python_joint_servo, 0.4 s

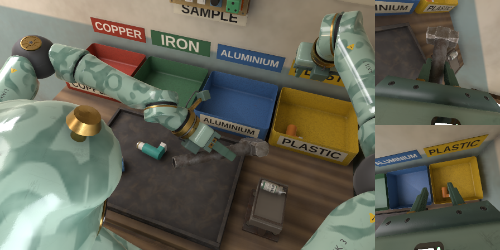R joints 119 27 -100 57 -110 82 -2, 734 -222 246, 51 8 -86, 17 -99 1, 49. L joints 113 21 -108 108 -109 30 64, 484 -100 132, 21 -73 -65, -51 -65 57, 29. Torso joints 262. Base. Camera 86 -189 711, 58 29 -76, 45 -89 0
right.servo_j([2.083, 0.463, -1.739, 0.991, -1.924, 1.426, -0.037])
right.gripper.move(0.049)
left.servo_j([1.973, 0.361, -1.884, 1.885, -1.900, 0.519, 1.119])
left.gripper.move(0.029)
torso.move(0.262)
base.move(0.000, 0.000, 0.000)

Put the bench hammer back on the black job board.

right.servo_j([2.084, 0.466, -1.739, 0.998, -1.926, 1.426, -0.032])
left.servo_j([1.961, 0.285, -1.895, 1.953, -2.440, 0.845, 1.570])
left.gripper.move(0.000)
